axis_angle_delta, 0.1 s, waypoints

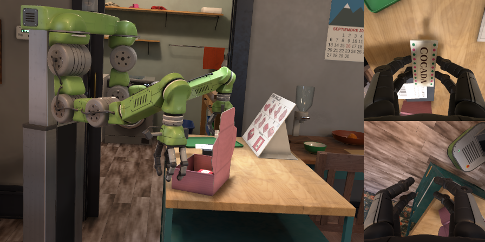R 534 -331 975, 0 0 -100, -77 64 1, 39, tips 18 -28 146, 18 28 147, -18 28 147, -18 -28 147. L 493 380 966, 0 0 -100, 96 27 0, 44, tips 18 29 147, 18 -31 147, -18 -31 147, -18 29 146. Base. Camera 976 -1470 1364, -34 92 -18, 93 35 6

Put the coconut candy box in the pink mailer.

right position: -0.1 0.0 0.0; rotation: -0.61 -0.61 -0.50 0.3; gripper: 4.0; thumb: 0.0 -0.1 0.0; index: 0.0 0.0 0.0; middle: 0.0 0.0 0.0; ring: 0.0 -0.1 0.0
left position: 2.2 -6.5 0.0; rotation: -0.28 0.07 -0.96 1.8; gripper: 2.9; thumb: 0.0 -1.2 -0.3; index: 0.0 1.7 -0.4; middle: 0.0 1.7 -0.4; ring: 0.0 -1.6 -0.4
base: 0.0 0.1 0.0
